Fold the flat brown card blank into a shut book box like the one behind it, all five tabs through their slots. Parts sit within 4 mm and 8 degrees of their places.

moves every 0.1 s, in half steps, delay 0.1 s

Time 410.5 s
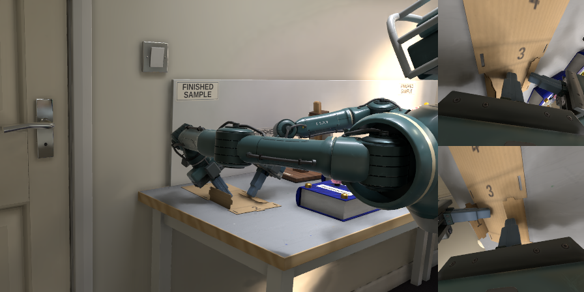C510 R526595582457585470570552549000e622535607 L512598578560579510571441539000e510547505

R498468502514500478500
R509488508514500478500
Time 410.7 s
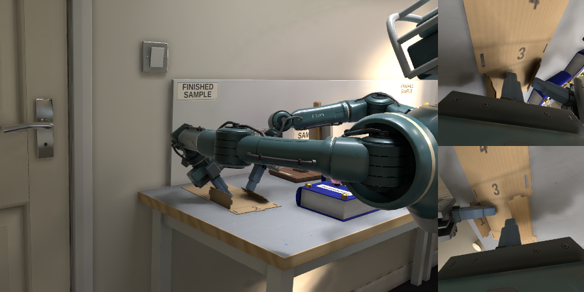C510 R525590582463590475574544551000e619531603 L512598578560579510571441539000e510547505

R517506516512500480500
R519510518509500485500
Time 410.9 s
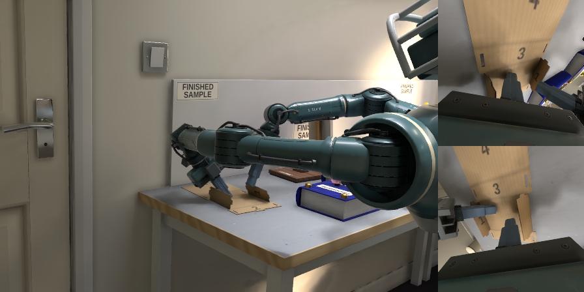C510 R526588582471594480577535554000e616528600 L512598578560579510571441539000e510547505

R514504513506500491500
R509502508
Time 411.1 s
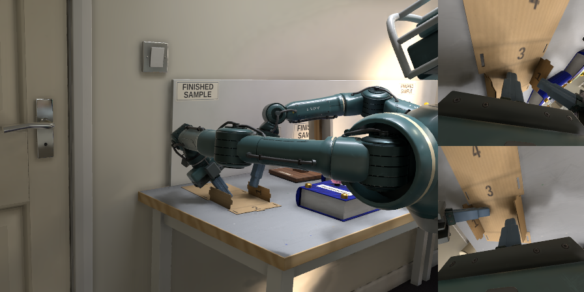C510 R528589584476596484579529555000e615527600 L512598578560579510571441539000e510547505

R504502499500500498500
R509500467501500496500
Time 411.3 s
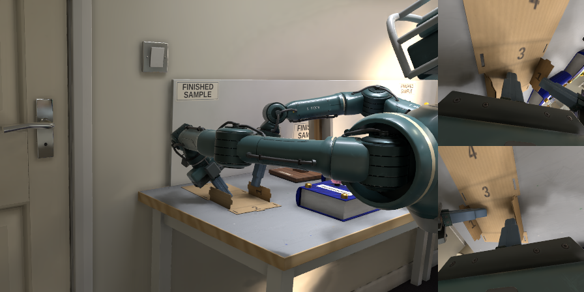C510 R529589585478596485579527555000e615526600 L512598578560579510571441539000e510547505

R515496434501500494500
R519498416504500489500e485466475
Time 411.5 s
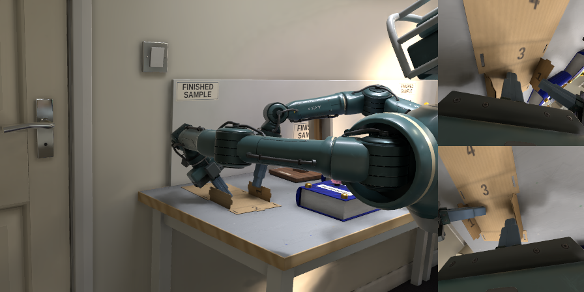C510 R530589582479597485580526555000e615525599 L512598578560579510571441539000e510547505

R519504412505500483516
R516512409504498478500
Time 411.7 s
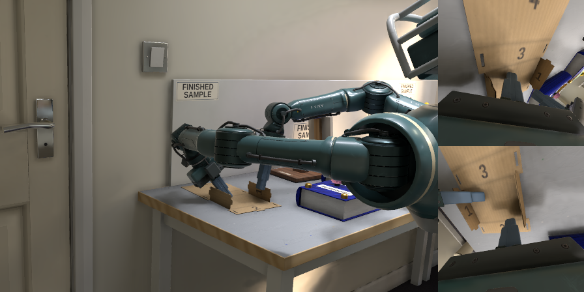C510 R533588573483598487580522555000e614522597 L512598578560579510571441539000e510547505

R510522416505498476500
R501530435507500477500
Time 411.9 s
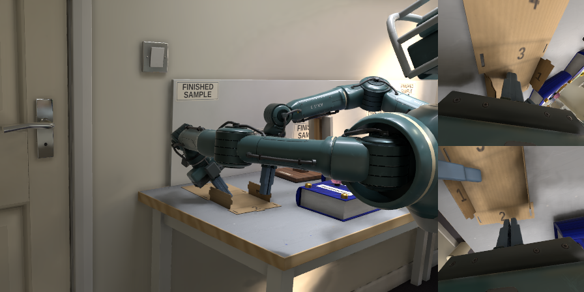C510 R535590562491599489581514556008e609520592 L512598578560579510571441539000e510547505

R494538458506500481500
R496538481502498488500
